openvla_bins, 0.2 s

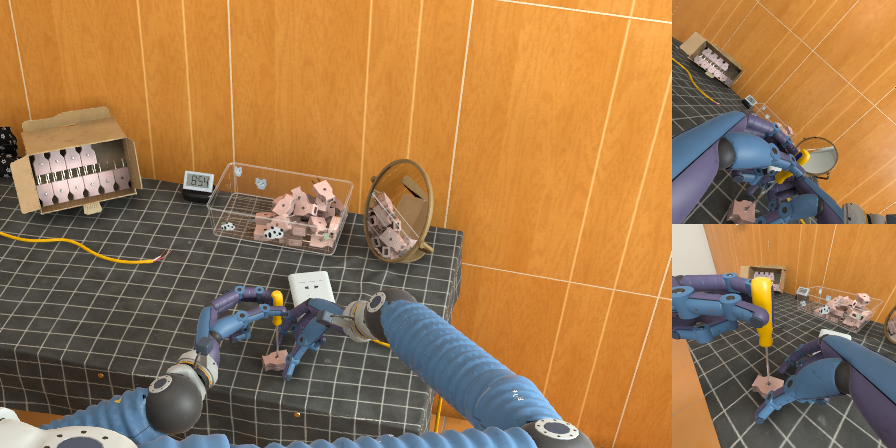R -85 220 1788, -64 69 34, -26 -62 74, 37, tips 15 4 144, 15 78 142, 6 35 80, -9 31 70. L -102 133 1707, 87 -29 40, 49 59 -64, 13, tips 17 -27 145, 24 -55 142, 7 -55 143, -9 -29 61. Camera 1936, 3 -77 -64

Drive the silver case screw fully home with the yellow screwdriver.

128 128 128 128 128 128 81 128 128 128 128 128 128 128 128 128 128 128 128 128 127 126 128 128 128 0 128 128 128 128 128 128 128 128 128 128 128 128
